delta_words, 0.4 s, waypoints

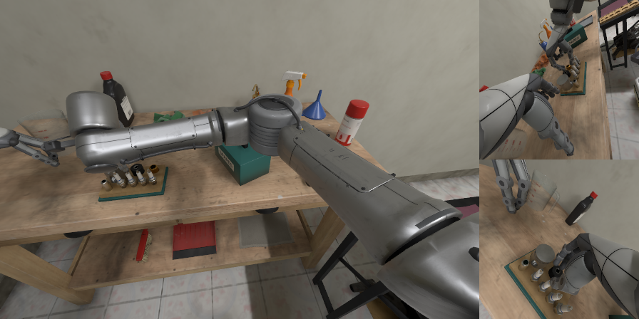R -336 388 409, 0 100 0, -47 0 88, 25, tips 15 31 134, 26 72 135, 7 72 136, -11 43 71. L -533 344 332, 0 100 1, -73 1 -68, 104, tips 9 10 133, 25 -112 135, 6 -113 135, -11 -113 131. Base. Head -8 42. Camera 647, 0 67 74, 100 0 0

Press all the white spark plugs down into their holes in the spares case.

R left 1 up 4 away 1 tipaway 0 open 4t499497501i500500500m500500500r500500500 L left 1 down 1 away 1t500500500m500500500 B500500500
